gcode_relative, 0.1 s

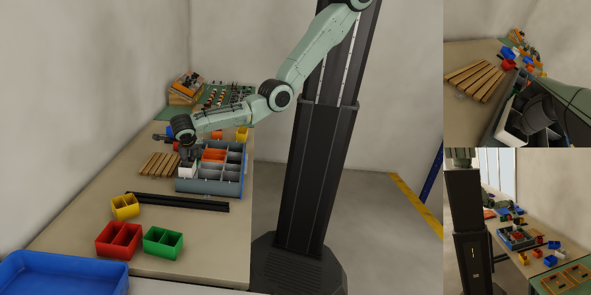R 326 -480 92, -6 -3 -100, -98 -19 7, 0, tips 19 46 148, 31 63 150, 8 64 149, -13 52 68. Base. Camera 1214 -26 653, -85 -30 -43, -35 94 4

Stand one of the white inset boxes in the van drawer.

G91 G1 X-0.6 Y0.4 Z-6.2
M100 (middle) -0.5 -1.2 0.1
